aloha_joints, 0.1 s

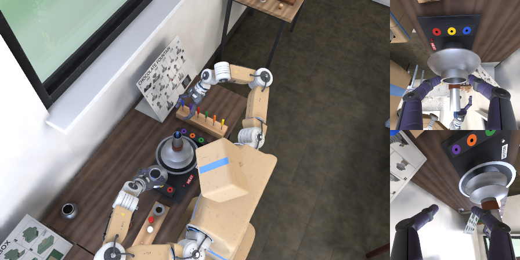R joints 132 73 -104 114 -66 30 -5, 400 -301 269, 32 55 -77, -86 50 0, 65, tips 0 -41 146, 0 40 147. L joints 121 39 -107 121 -32 20 8, 344 40 244, 1 -71 -71, 100 0 1, 50, tips 0 33 146, 0 -34 146. Torso joints 435. Base. Camera -32 489 1647, 20 -46 -87, -87 -48 5
[2.119, 0.683, -1.868, 2.120, -0.554, 0.348, 0.140, 0.39, 0.000, 0.033, 0.146, 0.000, -0.034, 0.146, 2.308, 1.280, -1.823, 1.993, -1.145, 0.522, -0.088, 0.52, 0.000, -0.041, 0.146, 0.000, 0.040, 0.147, 0.435, 0.000, 0.000, 0.000]

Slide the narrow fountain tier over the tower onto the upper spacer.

[2.195, 0.586, -1.792, 2.061, -0.563, 0.404, 0.274, 0.28, 0.000, 0.026, 0.145, 0.000, -0.023, 0.145, 2.309, 1.280, -1.822, 1.992, -1.146, 0.523, -0.088, 0.52, 0.000, -0.042, 0.146, 0.000, 0.041, 0.147, 0.435, 0.000, 0.000, 0.000]
